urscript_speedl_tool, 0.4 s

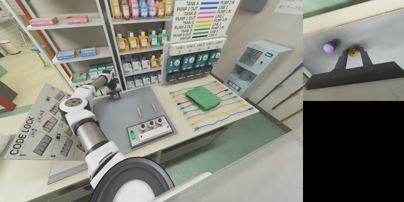R -291 600 592, 0 100 0, 93 0 36, 38. Base. Camera 630, 0 73 68, 100 0 0

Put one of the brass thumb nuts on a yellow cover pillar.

speedl(in_tool([0.000, 0.000, 0.000, 0.00, 0.00, 0.00]), a=5)
rq_move(220)
set_base([0.000, 0.000, 0.000])
